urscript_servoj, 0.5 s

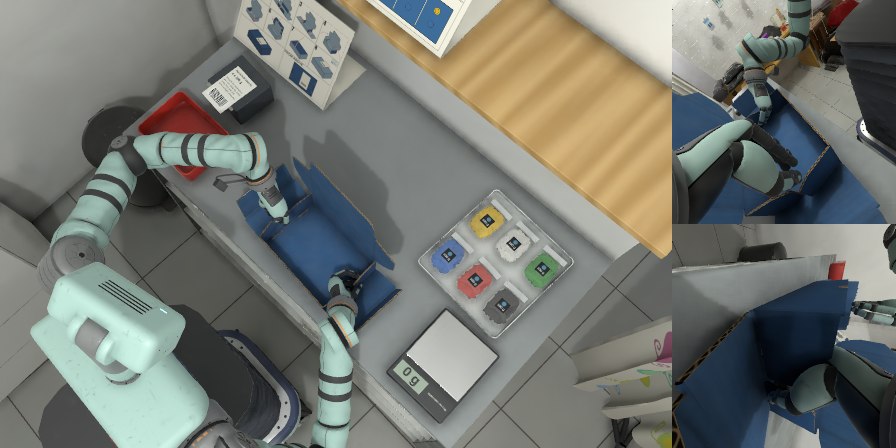R joints 24 24 -21 121 54 -82 -38, 500 -109 21, 70 -12 -70, 8 99 -9, 0, tips 13 31 104, 18 40 105, 2 41 104. L joints 60 49 -37 105 122 -101 2, 458 114 101, -7 8 -99, -1 100 8, 5, tips 13 -26 104, 17 -44 106, 6 -45 104. Torso joints 208. Base. Camera 256 -370 1511, 20 25 -95, 73 -68 -3
servoj([0.4263, 0.4274, -0.3616, 2.1104, 0.9377, -1.4300, -0.6554]) # right
rq_move(255) # right
set_thumb([0.013, 0.031, 0.104]) # right
set_index([0.018, 0.040, 0.105]) # right
set_middle([0.002, 0.041, 0.104]) # right
servoj([1.0401, 0.8503, -0.6377, 1.8319, 2.1359, -1.7569, 0.0274]) # left
rq_move(238) # left
set_thumb([0.013, -0.026, 0.104]) # left
set_index([0.017, -0.044, 0.106]) # left
set_middle([0.006, -0.045, 0.104]) # left
set_torso([0.208])
set_base([0.000, 0.000, 0.0000])

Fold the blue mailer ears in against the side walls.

servoj([0.4234, 0.4255, -0.3651, 2.1023, 0.9261, -1.4228, -0.6624]) # right
rq_move(253) # right
set_thumb([0.017, 0.062, 0.087]) # right
set_index([0.015, 0.018, 0.091]) # right
set_middle([0.004, 0.035, 0.100]) # right
servoj([0.8159, 0.9199, -0.3087, 1.8344, 2.2657, -1.6246, -0.2219]) # left
rq_move(197) # left
set_thumb([0.013, -0.024, 0.105]) # left
set_index([0.017, -0.054, 0.106]) # left
set_middle([0.004, -0.054, 0.106]) # left
set_base([0.000, 0.000, -0.0003])
